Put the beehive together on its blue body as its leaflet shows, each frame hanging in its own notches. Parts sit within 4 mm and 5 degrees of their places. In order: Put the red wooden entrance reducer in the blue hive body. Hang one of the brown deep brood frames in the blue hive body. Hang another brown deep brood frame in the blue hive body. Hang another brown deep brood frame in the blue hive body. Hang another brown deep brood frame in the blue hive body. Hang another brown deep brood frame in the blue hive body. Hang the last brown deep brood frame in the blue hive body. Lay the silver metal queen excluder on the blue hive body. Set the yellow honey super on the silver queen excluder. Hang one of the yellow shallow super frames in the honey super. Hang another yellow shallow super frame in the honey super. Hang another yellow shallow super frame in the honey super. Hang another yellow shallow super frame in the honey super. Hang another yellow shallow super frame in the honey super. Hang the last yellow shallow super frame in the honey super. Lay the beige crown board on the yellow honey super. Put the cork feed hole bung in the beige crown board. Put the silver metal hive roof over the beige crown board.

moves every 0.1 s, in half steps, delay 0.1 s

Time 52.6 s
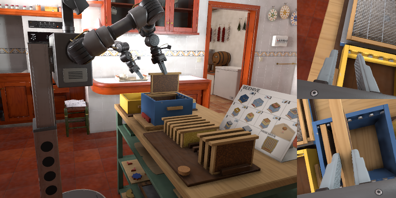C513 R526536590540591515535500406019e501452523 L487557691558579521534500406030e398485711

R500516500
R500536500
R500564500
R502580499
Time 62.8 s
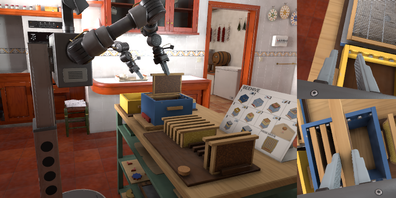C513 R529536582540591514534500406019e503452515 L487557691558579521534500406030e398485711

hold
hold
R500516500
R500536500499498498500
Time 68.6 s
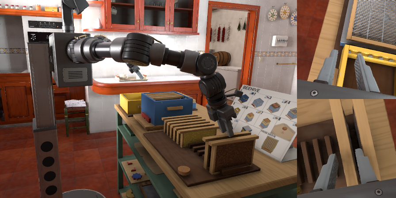C513 R578578448540591515534501406031e490498444 L487557691558579521534500406030e398485711

R498506501
hold
R500500500500500500469
R500500500
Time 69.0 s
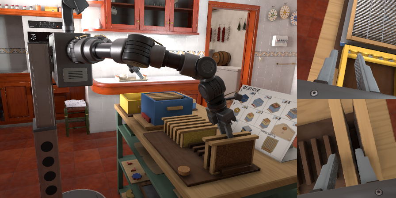C513 R578580449540591515534501406031e490499444 L487557691558579521534500406030e398485711

hold
hold
R500496500
R500480500
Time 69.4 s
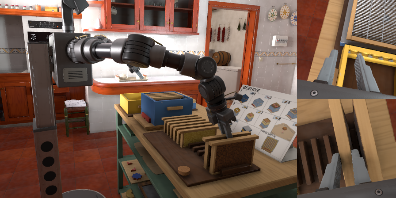C513 R578580449540591515534501406019e490499444 L487557691558579521534500406030e398485711

R500456500
R500420500
R497394503
R494382516e489450496
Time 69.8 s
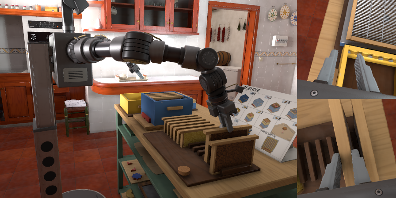C513 R578570448540591515534501406019e489496443 L487557691558579521534500406030e398485711

R489390533
R478418564
R469446593
R463468608
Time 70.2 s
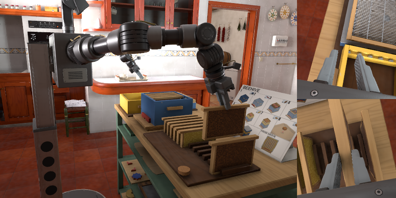C513 R575551457540591515534500406019e487488442 L487557691558579521534500406030e398485711

R461474614
R460476616
R459478614
R460478616
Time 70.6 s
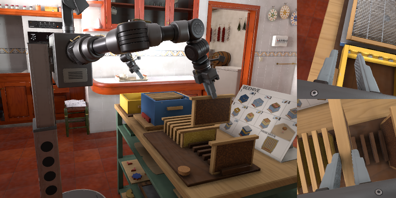C513 R567546481540590514533500406019e487487442 L487557691558579521534500406030e398485711

R461478614e522470530
R462476616
R460476616
R459476614
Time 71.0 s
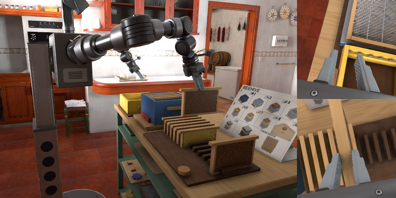C513 R560542501540590515533500406019e490482446 L487557691558579521534500406030e398485711

R459478614e530450559
R462476616e531440569
R461476614e530442577
R458478613e530452583
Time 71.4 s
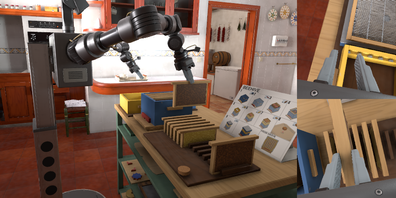C513 R552537523540590515534501406019e496473458 L487557691558579521534500406030e398485711

R457482615e523442591
R456488613e519442597
R455492612
R453498611
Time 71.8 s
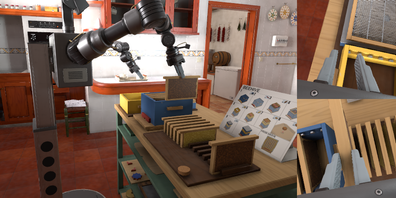C513 R544535546540591515533501406019e501462475 L487557691558579521534500406030e398485711

R453504606
R456506598
R461504585e504482588
R471502563
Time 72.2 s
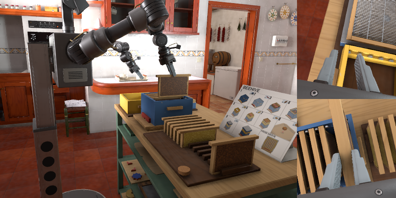C513 R535535566540591515534501406019e505458495 L487557691558579521534500406030e398485711

R481500541
R489500520
hold
hold
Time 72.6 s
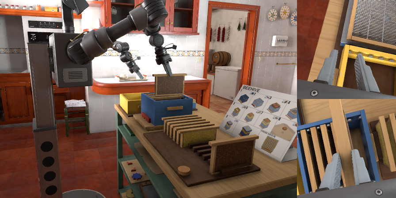C513 R532536574540591515534501406019e505456505 L487557691558579521534500406030e398485711

hold
hold
R500516500497500499500
R500536500
